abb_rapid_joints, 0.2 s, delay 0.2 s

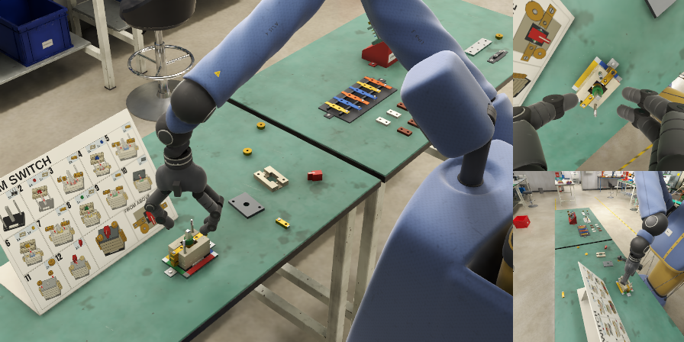R joints 133 -3 -121 106 -46 35 -20, 604 196 107, -4 -2 -100, -76 -65 5, 62, tips 0 -42 166, 15 45 170, -15 40 169. Torso joints 559. Base. Camera -404 939 1236, 57 -54 -62, -69 -72 0
MoveAbsJ [133.0,-3.5,-121.2,106.2,-46.2,35.1,-20.1], vmax, fine, tool0;
g_MoveTo 62.1;
Set_thumb [0.0,-42.0,166.2];
Set_index [15.2,44.8,170.3];
Set_middle [-15.2,40.4,168.9];
Set_torso [558.8];
Set_base [0.0,0.0,0.0];

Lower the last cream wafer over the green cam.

MoveAbsJ [132.7,3.6,-120.6,109.4,-50.4,34.3,-3.3], vmax, fine, tool0;
g_MoveTo 60.3;
Set_thumb [0.0,-42.0,167.5];
Set_index [15.2,40.8,169.1];
Set_middle [-15.2,41.0,169.3];
Set_torso [558.0];
Set_base [-0.1,0.0,0.0];
